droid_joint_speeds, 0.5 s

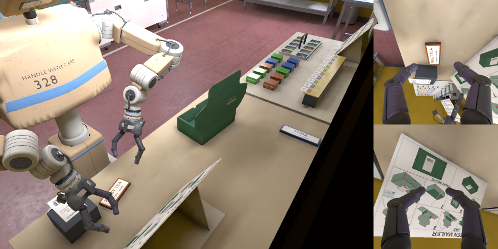R joints 84 38 -95 98 -52 -29 23, 533 -203 156, 56 19 -81, -43 90 -9, 42, tips 0 -30 146, 0 29 147. L joints 72 21 -86 106 -60 -20 -1, 358 9 120, 13 -48 -87, 97 25 1, 76, tips 0 47 146, 0 -46 147. Torso joints 607. Base. Camera 948 -379 831, -47 61 -64, 79 61 -1

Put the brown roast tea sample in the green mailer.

[0.00, 0.00, 0.00, 0.00, 0.00, 0.00, 0.00, 0.67, 0.000, 0.000, 0.000, 0.000, 0.000, 0.000, -0.24, -0.58, -0.18, -0.88, 0.35, -0.01, -0.44, 0.39, 0.000, 0.000, 0.000, 0.000, 0.000, 0.000, 0.000, 0.000, 0.000, 0.000]
